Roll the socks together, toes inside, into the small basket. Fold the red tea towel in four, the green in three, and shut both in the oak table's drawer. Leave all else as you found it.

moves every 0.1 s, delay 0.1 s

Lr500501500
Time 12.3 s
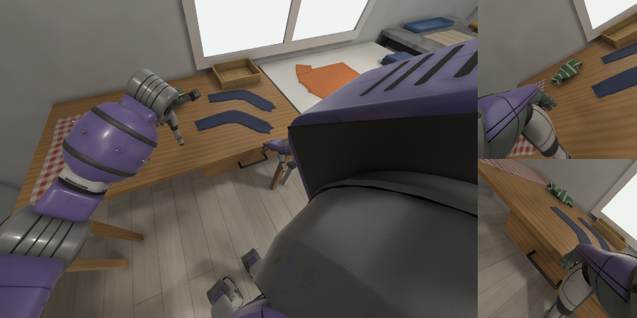C557 R536643339500600500438500578096t515488623i521606624m504606625r487607622e598537309 L446597339500600500562500422096t515512623i521394624m504394625r487393622e425568256 E461557

R495494502500499500500t500506501i500494501m500494500r500494500 L494498496t500494501i500506501m500506500r500506500
R486484504500496500500t500511501i500489501m500488500r500488500 L484496490t500489501i500511501m500512500r500512500
R477472507501494501500t500511501i500488501m500488500r500488500 L472493483501501501500t500489501i500512501m500512500r500512500
R470464508501492501500t500512500i500488500m500488500r500488500 L463491478t500487500i500512500m500512500r500512500
R467460509500491500500t500512500i500489500m500488500r500488500 L460490476501501501500t500488500i500511500m500512500r500512500
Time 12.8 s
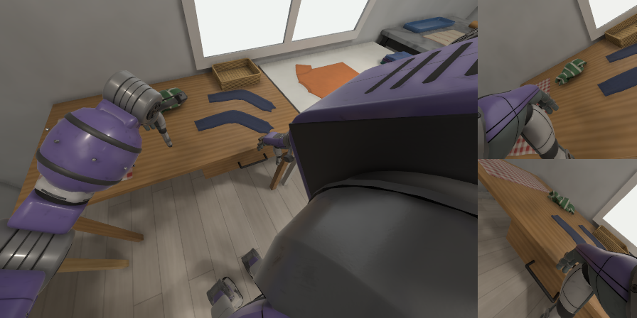C557 R529634342499600501433499574081t515499624i521594626m504595625r488595622e595531313 L438594333499600501561501421080t515501624i521406626m504405625r488405622e420569251 E461557

R466459510500491501500t500512500i500489500m500488500r500488500 L459489475501501501500t500488500i500511500m500512500r500512500e470496469
R466460511500491501500t500505500i500498500m500499500r500494500 L459489475501501501500t500495500i500502500m500502500r500506500
R467461510500491501500t501517499i500492500m500496500r500496500 L459489476501501501500t501483499i500508500m500504500r500504500
R466460510501491501500t500503500i500497500m500497500r500498500 L459489476501501501500t500497500i500503500m500503500r500502500
R465458511501491501500t500510499i500493499m500494499 L458489475501501501500t500490499i500507499m500505499
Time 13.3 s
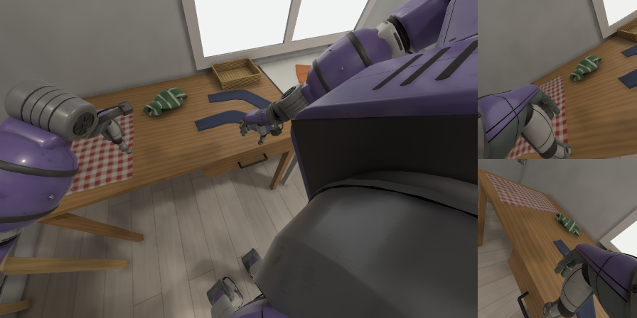C557 R511612347498600501421498562052t515516624i521581626m504584625r488582622e582511322 L415589320497600503560504420051t516484624i521419626m504416625r488418622e405567235 E461557

R466459510500491501500t499495500i500501500m500497500 L459490475501501501500t499505500i500499500m500502500
R466460510500491501500i500501500m500499500 L460490475501501501500i500499500e482489466
R466459511501491501500 L459488475501501501500
R467460511501491501500 L459489475501501501500
R471465509501492501500 L465491478501501500500
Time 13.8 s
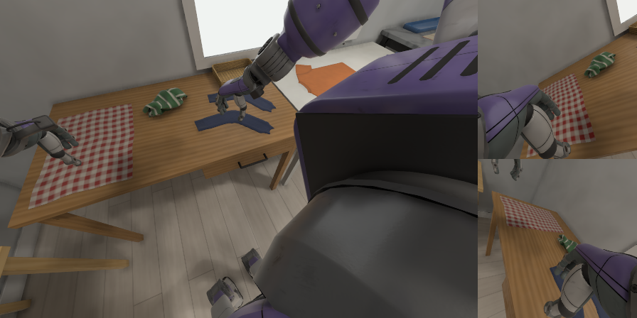C557 R492590353496600502412496547051t515514624i521580625m504580625r488581622e564490323 L393582307495600506558507419051t515486624i521420625m504419625r488419622e394563217 E461557

R478473507500494501500 L473493484
R487484504500496500500 L484496491501500501500
hold
R500499501
hold
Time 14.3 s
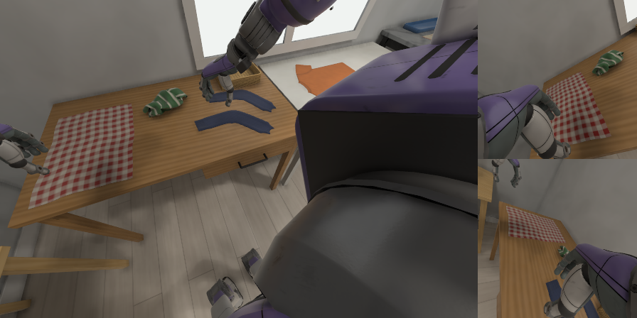C557 R484580356496600502408495540052t515513624i521580625m504580625r488581622e553480320 L382580301495600507557509419052t515486624i521420625m504419625r488419622e391560207 E461557

hold
R500505500 L500504500499500499500
R500513500499500500500e499511504 L500513500e500517504
R500521500499500499500e498517505 L500522500499500499500e500532506
R501527500499500499500e499523506 L501528499e500539506
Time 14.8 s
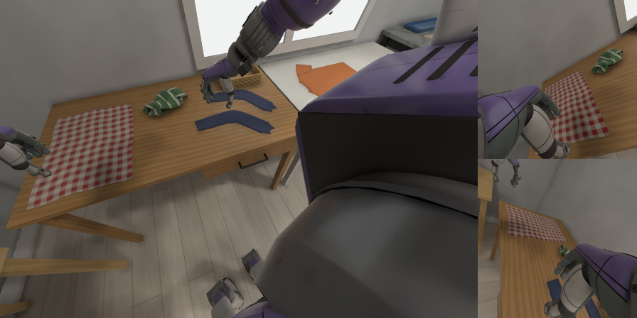C557 R485582354496600501408496540052t515513624i521580625m504580625r488581622e554480319 L384582300496600506557507418052t515486624i521420625m504419625r488419622e393560206 E461557

R500525501e502524506 L500525500e501537505
R500524499e502523505 L500525500e500534505
R500518500e502519501 L500518500e499529505
R500517500e501518500 L500516500e498527505
R500518500e501519500 L500517500e499527505
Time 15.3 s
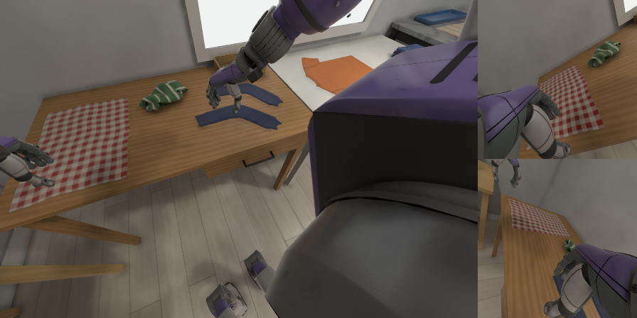C557 R490582349497600501408497540052t515513624i521580625m504580625r488581622e559479317 L388582294496600506558507419052t515486624i521420625m504419625r488419622e397566203 E461557

R500518500e501519500 L500518500e499528505
R500516500e502518499 L500516500e500527505
R500517500501500501500e503519500 L500517501501500501500e501527505
R499516500e503519499 L500516500e501526506
R499511500e500513495 L500510500e500524508
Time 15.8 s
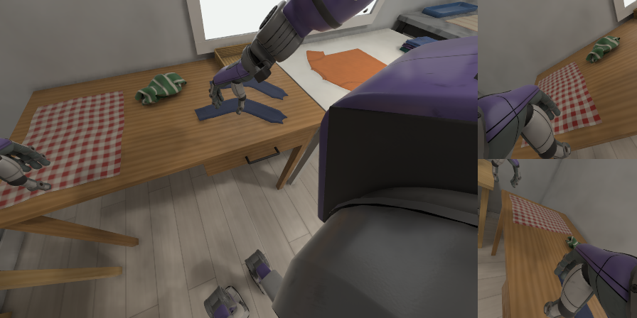C557 R492579346496600502408495540052t515513624i521580625m504580625r488581622e562477313 L391579291495600507557508419052t515486624i521420625m504419625r488419622e400569203 E461557

Le501515507
R500500500 L499499500
hold
L500502500500500500500
hold
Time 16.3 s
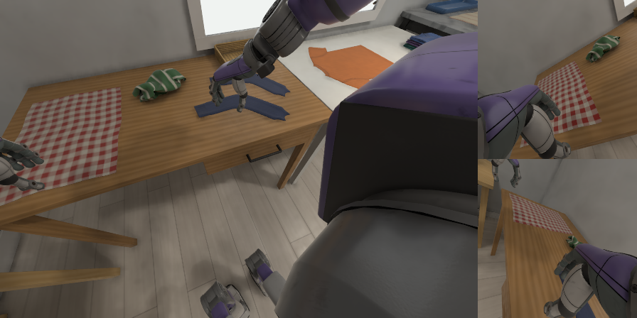C557 R493576345495600502409495540052t515513624i521580625m504580625r488581622e563476311 L391576290495600507557508419052t515486624i521420625m504419625r488419622e400571204 E461557

L500501500
B504497496
B512492489
B522485481
B531479473
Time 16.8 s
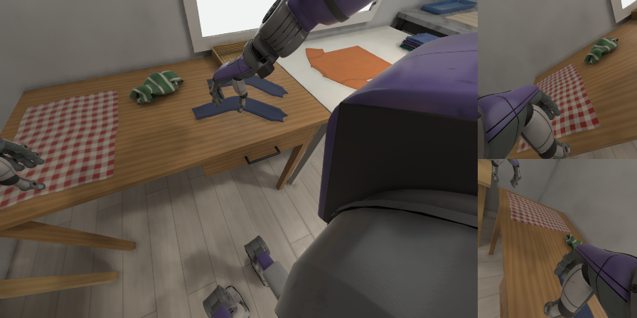C557 R493576345495600502409495540052t515513624i521580625m504580625r488581622e562476311 L391576290495600508557509419052t515486624i521420625m504419625r488419622e401571203 E461557

B538473466
B543469460
B547466456
B550464454
B551463453
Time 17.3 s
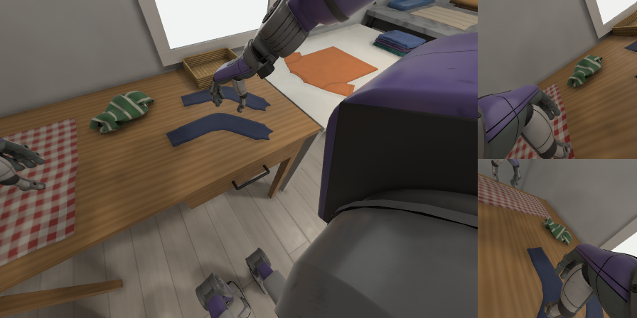C557 R493576345495600502409495540052t515513624i521580625m504580625r488581622e562476309 L391576290495600507557509419052t515486624i521420625m504419625r488419622e401571199 E461557

B551463454
B548465456
B545468459
B538473465
B532477471
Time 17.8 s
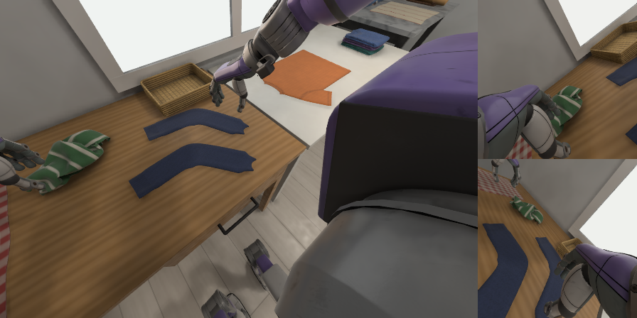C557 R493577345495600501408495540052t515513624i521580625m504580625r488581622e562476309 L391576290495600507557508419052t515486624i521420625m504419625r488419622e401571199 E461557

B524483478
B515490486
hold
hold
hold
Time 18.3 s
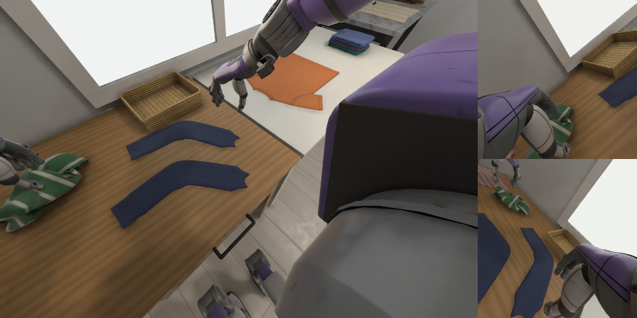C557 R493577345495600501408495540052t515513624i521580625m504580625r488581622e563476311 L391576290495600507557508419052t515486624i521420625m504419625r488419622e401571204 E461557

hold
hold
R500500501
hold
hold
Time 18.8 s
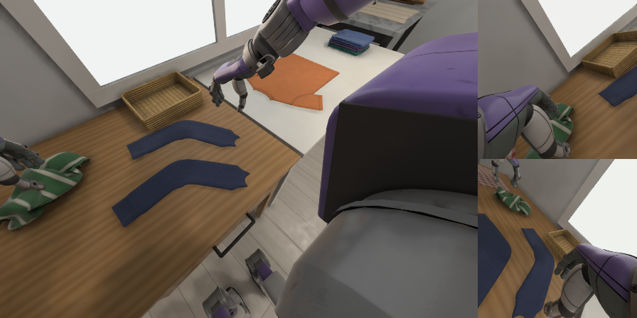C557 R493576345495600502408495540052t515513624i521580625m504580625r488581622e563476311 L391576290495600507557509419052t515486624i521420625m504419625r488419622e401571204 E461557

hold
E502500
E519498
E549496
E581493
E602491
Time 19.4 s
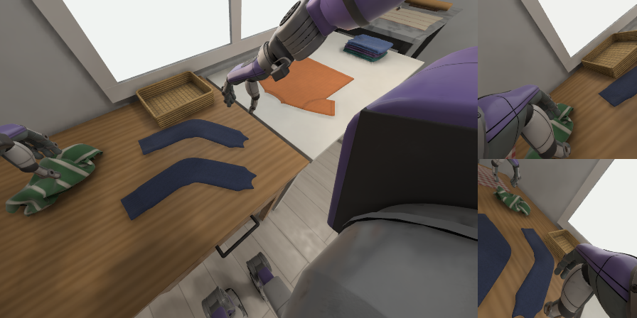C557 R506576345496600502414495550052t515513624i521580625m504580625r488581622e571476303 L399576302496600508548509413052t515486624i521420625m504419625r488419622e398571215 E468556

E603490
E583492
E550495
hold
hold
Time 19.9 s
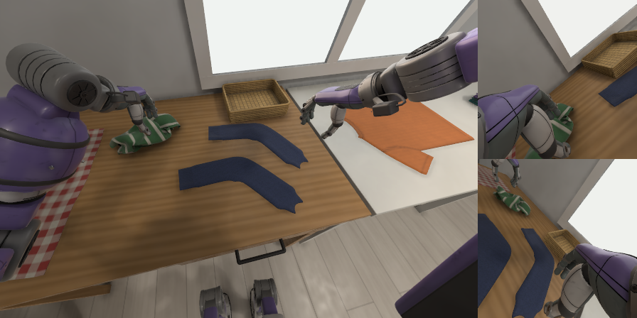C554 R554577330497600504444495582052t515513624i521580625m504580625r488581622e595477265 L439577338500600509506509401052t515486624i521420625m504419625r488419622e401572259 E493554

hold
hold
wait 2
R499506501 L509506507
R497512502 L520512514499500500500
R496519504499500499500 L530518521498500500500
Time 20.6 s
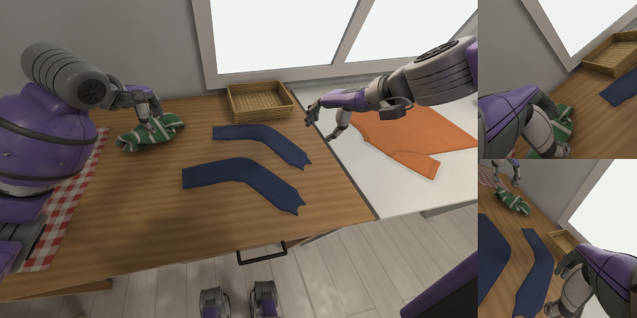C554 R555578329497600504445495583052t515513624i521580625m504580625r488581622e596478264 L442578340500600509504509400052t515486624i521420625m504419625r488419622e403572262 E494554

R496522505 L535522525498499500500
R495523504499499499500 L538524527498499500500
R495523504 L538523526498500500500
R494523504499500500500 L538523527498500500500
R495522504499500500500 L537523527
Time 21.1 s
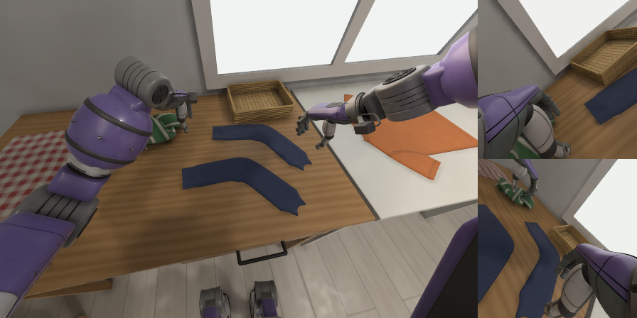C554 R553589331499600502444497583052t515513624i521580625m504580625r488581622e598486272 L460589352500600504505504400052t515486624i521420625m504419625r488419622e419575273 E494554

R495521504 L537524527499499499500
R496521504499500499500 L535524525498499499500
R496523503 L529523520
R496524503 L521522515500500500500
R498525501500499500500 L512522509
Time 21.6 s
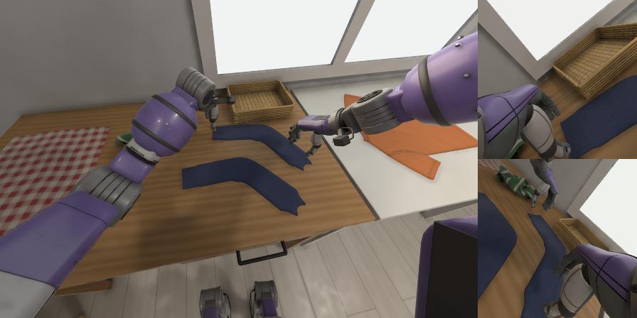C554 R550601333500600500444500583052t515513624i521580625m504580625r488581622e598496280 L479602365500600500506500400052t515486624i521420625m504419625r488419622e437574281 E494554

R500523501 L505521503
R500519500500500500500 L501520500
R500515500 L500515500
R499510500 L500510500
R500508499 L500507500e498500500
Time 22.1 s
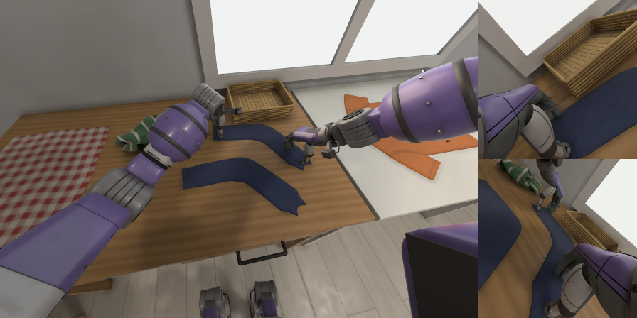C554 R550612334500600500443500583051t515513624i521579625m504579625r488581622e600507283 L482612367500600500506500400052t514486624i521420625m504419625r488419622e442577281 E494554

Rt501500500i500502500m500502501 L499508500
R501508499 Lt502501501
hold
Rt502501501i501503501m500503501 Lt502500501
Rt501504501i501498501m500499501r500497500 Lt502497500i500503500m500503500r500503500
Rt501506501i500496501m500496501r500495500 Lt501495500i500505500m500505500r500505500
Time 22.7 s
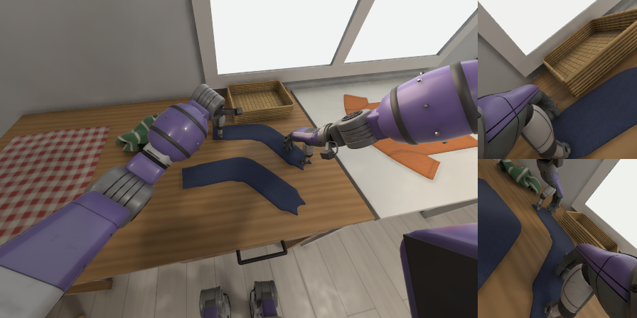C554 R550612335500600501444499583051t514513624i521579625m504579625r488581622e600508284 L482612368500600500506500400052t514486624i521420625m504420625r488419622e441576282 E494554

Rt501505500i500495500r500495500 Li500505500r500505500
Ri500494500m500495500r500495500 Li500505500m500505500r500505500
Rt501505500i500494500m500495500r500495500 Li500505500m500505500r500505500
Rt501505500i500494500m500495500r500495500 Lt501495500i500505500m500505500r500505500
Rt501505500i500493500m500495500r500495500 Li500505500m500505500r500505500
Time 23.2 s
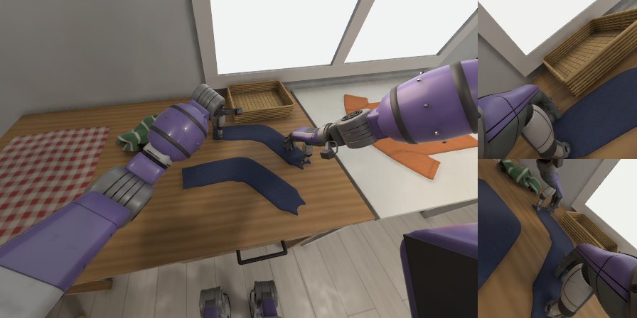C554 R549612335500600501443499582045t514515625i521575626m504573625r488573622e600508284 L482612368500600500506500400043t514486624i521428625m504427625r488427622e441576282 E494554

Rt501506500m500495500r500495500 Li500505500m500505500r500505500
Ri500493500m500495500r500495500 Lt501499500i500505500m500504500r500505500
Rt501506500i500499499m500495500r500495500 Li500506500m500504500r500505500
Rt501506499m500495500r500495500 Li500506500m500504500r500505500
Rt501507500m500495500r500495500 Li500506500m500504500r500505500
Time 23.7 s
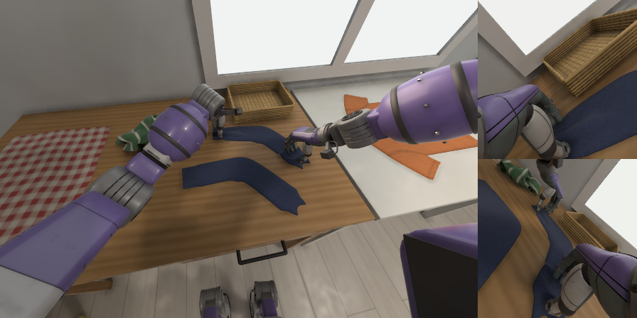C554 R549612335500600501443499582037t514517625i520571625m504567625r488566622e600508284 L482612368500600500506500400036t514486624i521435626m504434625r488434622e441576282 E494554

Rt501503500m500495500r500495500 Li500506499m500504500r500505500
Rt501501500r500494500 Li500506499m500504500r500505500
Ri501502501m500498500r500494500 Li500505500m500504500r500505500
Rt502516497i500495499m500497499r500503500 Li500504500m500504500r500505500
Rt503530492i500487497m500494497 Li500504500m500504500r500505500
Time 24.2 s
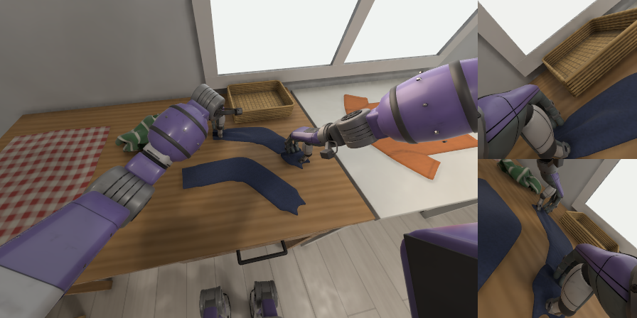C554 R549612335500600501443500582034t514518624i520570625m504563625r488558622e600507284 L482612368500600500506500400029t514486624i521443625m504440625r488442622e441576282 E494554

Rt504539486i500482494m500490496r500505500 Li500505500m500504500r500505500
Rt503529488i500484495m500491497r500500499 Lm500504500r500505500
Rt502516493i500489497m500492498r500497500 Li500505500m500504501r500505500
Rr500497500 Li500505499m500504500r500506500
Rt502516493i500488497m501492499r500496500 Li500505499m500504500
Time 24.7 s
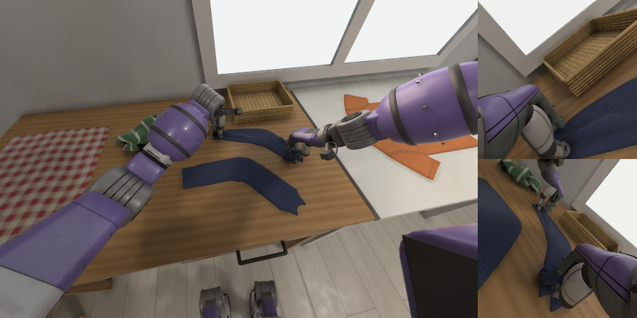C554 R549613335500600501443499582000t517544619i521559622m504556622r488561621e600508284 L482612368500600500506500400023t514486624i521449626m504446625r488449622e441576282 E494554

Rt502518492i499486496m501491498r500496500 Lm500505500
Rt502519491r500496500
Rt502520491i499485495m500490497r500496500 Lm500504500
Rt502521490i500484494 Lt502479498i499506498m500502499
Rm500490496r500498500 Lt503465492i498513493m500505496
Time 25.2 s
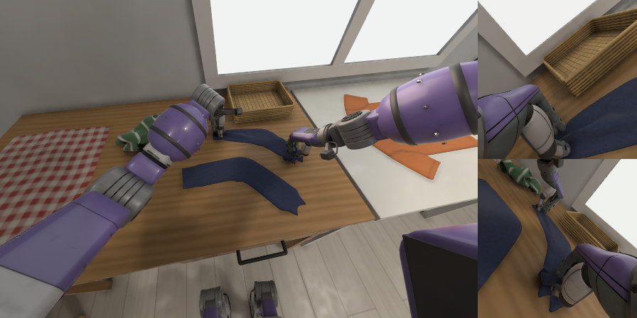C554 R549613335500600501443499582000t517544620i520559624m504554624r488555621e600508284 L482612368500600500506500400017t514486624i521455624m504453625r488453622e441576282 E494554

Rt502522489i500483494m501489496r500498500 Lt505455486i497518490m501508495
Lt504464487i498514492m501508496
Rt502523488i499482493r500498500 Lt504466487
Rt502524488i499482493m501490496r500498500 Lt504465486m499507497
Lt504464485
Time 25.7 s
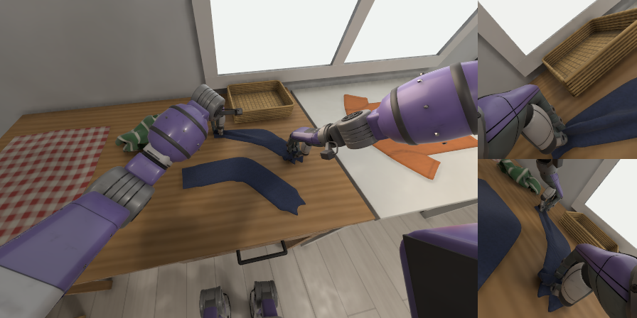C554 R549613335500600501443499582000t517544621i520558624m504552624r488552621e600508284 L482613368500600500506500400000t515472624i521457623m505456623r488453622e441576282 E494554

Ri500481492
Rt502525487m500489495r500499500 Lm500507496
Rr500499500
R501506498 L499505500
R500499496t501526487i497481492r500499500 L498498498
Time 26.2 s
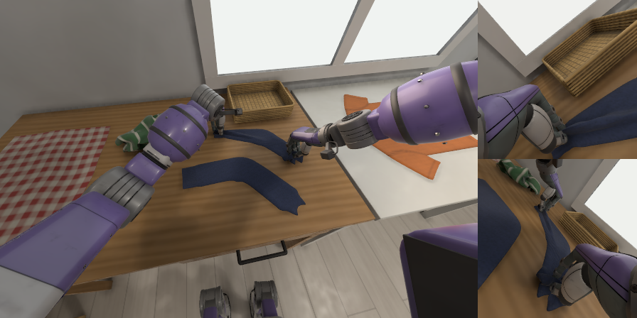C554 R550612335500600501444499583000t519544621i523558625m503549624r488550621e600508284 L482613368500600500506500400000t516471624i521456623m504457623r488453622e441576282 E494554

R499489494i497480492r500499500 L497489495
R497478494t501526486m502491495 L496477493
R497473494t501526486i496478491m502490495r500498500 L496472492
R497477495 L497476493t504464484
R498485497i492480491 L498485495
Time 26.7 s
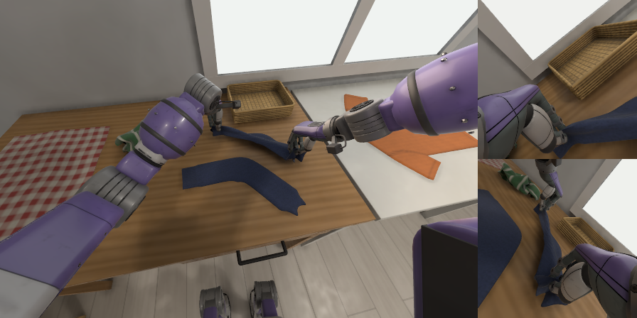C554 R548603332500600500444500583000t522545622i529557625m507549625r488548621e599500281 L481603364500600501506501400000t516471624i521456623m503457623r488453622e438575281 E494554

R500492499 L499493498
Rt498527485i489482492
R500500500
Ri491480491 L500500500
Ri498477490
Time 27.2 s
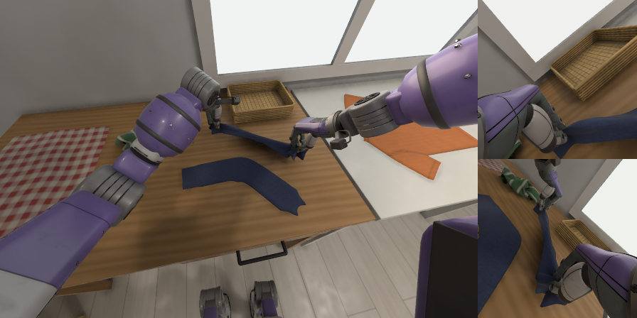C554 R548600331500600500444500583000t521545622i520559626m507547624r488548621e598495279 L480600363500600500506500400000t516471624i521456624m503457623r488453622e437575281 E494554

hold
hold
R496498495500498500500 L496498491499498500500
R491495489500496500500m499496498 L490495480499497500500
R487492483500494500500 L485492468500495500500
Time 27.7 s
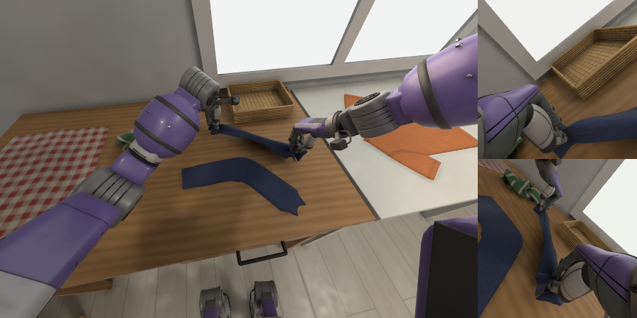C554 R547600330500600500442500581000t523546621i524559626m506542621r488548621e598495279 L479599360500600500508500400000t516471624i521456624m503457623r488453622e437575281 E494554

R484490478500492500500 L482490460500493500500e476511482
R482490476500492500500r500499500 L480490455499493500500
R482493475499492500500e496490497 L480492454499493500500
R484498474499493500500e498496499 L482498458499494500500
R486504473500495500500e502504501 L484504461499496500500
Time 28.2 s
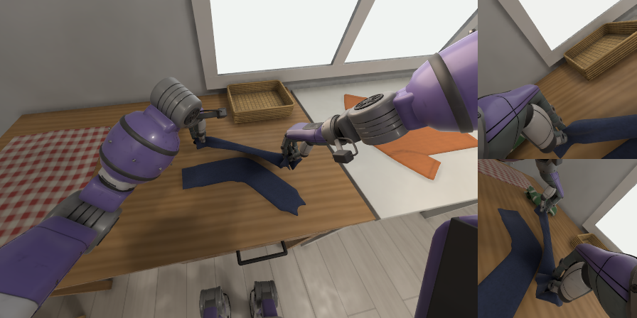C554 R538595318500600500431500573000t523546621i524559626m506541621r488547621e597490277 L469595339500600501519501402000t516471624i521456624m503457623r488453622e425581271 E494554

R488511474500497500500 L488512466499498500500
R490517474 L491518470
R493520476 L493521475499499501500
R494521477500499501500 L494521477
R495520481 L495519481499500500500
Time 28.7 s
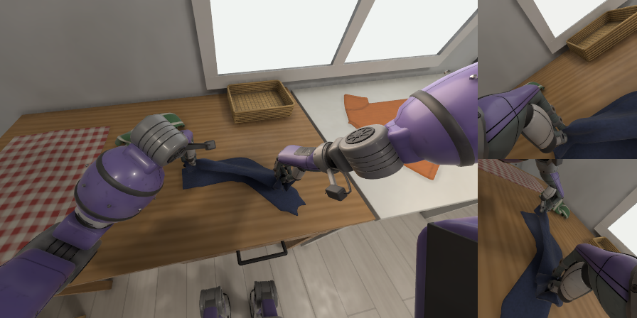C554 R532603304500600500429500570000t523546621i524559626m506541621r488547621e600498279 L463603322500600500523500403000t515471624i521456624m503457623r488453622e416587257 E494554

R496517485 L496517485
R497513489 L497514490
R498510492 L498511492
R499506497 L499505496
hold
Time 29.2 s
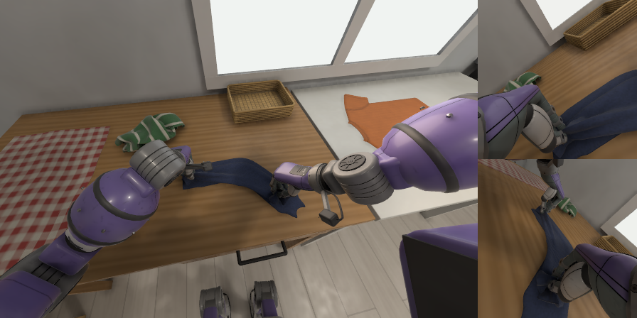C554 R530610297500600500428500569000t523546621i524559626m506541621r488547621e603510281 L461610316500600500522499403000t515471624i521456624m503457623r488453622e412590248 E494554

hold
R500500499
hold
R500500500
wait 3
Rt496521489i495481492m499500500r499504501 L500501500t503467487i498515492m501504497r500498500
R500501500t493497501i497501499m498518505r498518504 Lt501482494i500499499m500491501r500492500
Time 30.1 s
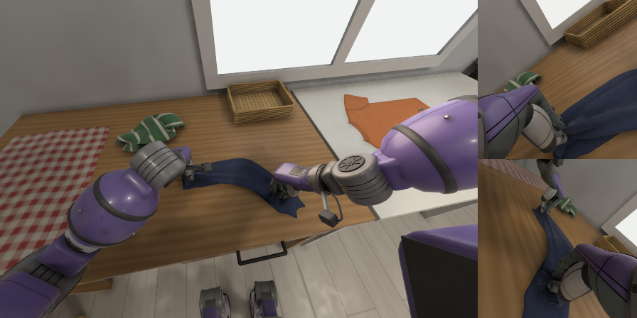C554 R530611297500600500428500570000t523546621i524559626m506541621r488547621e603510281 L461610316500600499523499403000t515471624i521456624m503457623r488453622e412590248 E494554

Rt492463505i498527501m500542507r497537503 Lt500502500i500478503m500479503r498475502
Rt494448503i500539499m499552505r498547499 Lt499513501i500471502m500474503r498476500
Rt496449500i500537498m500544500r501535497 Lt499518502i499472500m501475501r501484500
Rt499474498i500519498m499529496r503518497 Lt500513501i500485499m501485499r501491498
Rt500492499i500505499m499524494r503507498 Lt500504500i500495499
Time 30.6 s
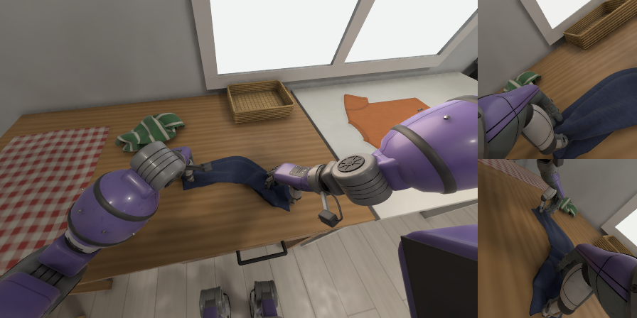C554 R530611298500600500428500569075t515502626i521595626m505589627r485593623e603511281 L461610316500600499523499403033t515478624i521429626m503431626r486429622e412590247 E494554

Rm499510497 Lm501499500
Rt500501500m500498501 Lt500499500i500501500
Rm500491503
hold
hold
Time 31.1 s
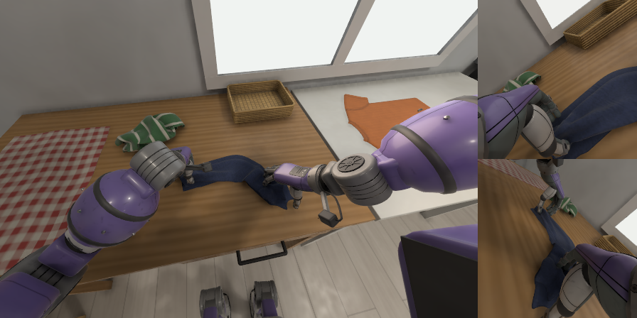C554 R530611298500600500428500570092t515494624i521600625m504603624r488600621e603511281 L461610316500600499523499403043t515482624i521424625m504425626r487424621e412590247 E494554

hold
Rm500499500 L500501500
hold
R500501500 L500501500
L500497500
L500491500
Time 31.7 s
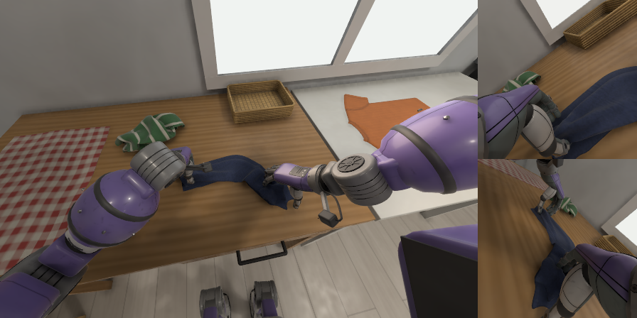C554 R530611297500600500428500569090t515494624i521600625m504600625r488600621e603511282 L461611316500600499523499403042t515482624i521425625m504425626r487424621e412590247 E494554

L501482500
L501473500500501500500
R500497500499500499500 L510472499500506500500e503492519
R500490502498500497500 L526476497500515500500
R500483503497500496500 L540484495500525500500
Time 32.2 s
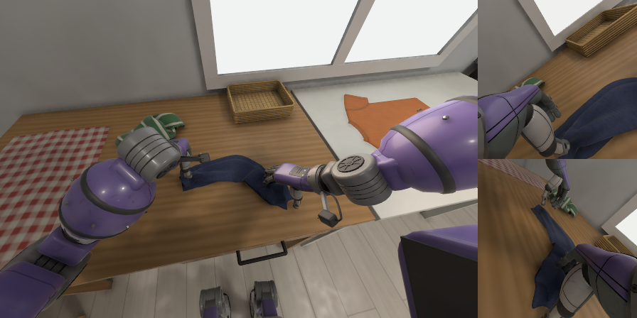C554 R530611298500600499428500570090t515494624i521600625m504599625r488600621e602510282 L463600315500600500519500402042t515482624i521425625m504425626r487424621e413588253 E494554

R500478504497500496500 L549492494500531500500
R501477505496500496500 L554496494500533500500
R504478507496500496500e485465492 L555498493500533499500
R510479512497499497500e490469486 L556499493500534499500
R518482518499497499500e493471483 L556499493500534499500
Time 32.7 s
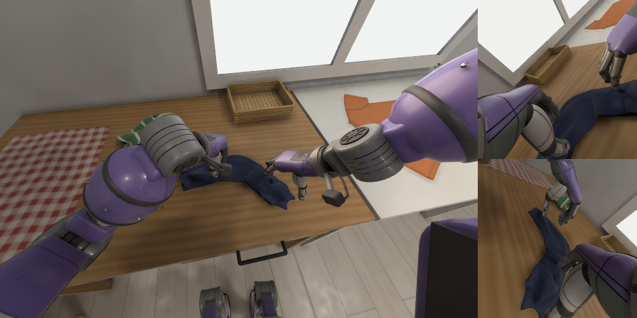C554 R532600300507600493429510569090t515494624i521600625m504599625r488600621e594492281 L489596312499600500466499406042t515482624i521425625m504425626r487424621e422586263 E494554

R524485522500496500500e495476484 L553498493500534499500
R527487524500496500500e496481486 L550499493500534499500
R528489525501496501500e496486489 L546501491500534500500
R528490524501495501500e496490492 L537504489500534500500
R529490524501495501500e497493495 L529505488500534500500
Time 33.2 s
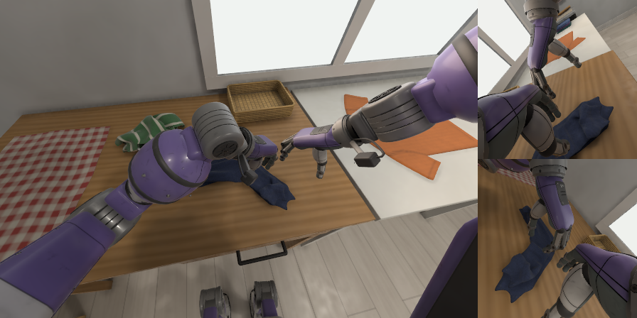C554 R544592311507600494424510564090t515494624i521600625m504599625r488600621e592480272 L516595307499600500416499445042t515482624i521425625m504425626r487424621e435583274 E494554

R528490525501496501500e498496498 L522506487500534500500
R528491525501496501500e501500500 L518507486500534501500
R529492525501496501500e506505500 L516508486500534501500
R529494525501496501500e511511500 L515509485500534501500
R528496525501495501500e514516501 L514508485500533501500
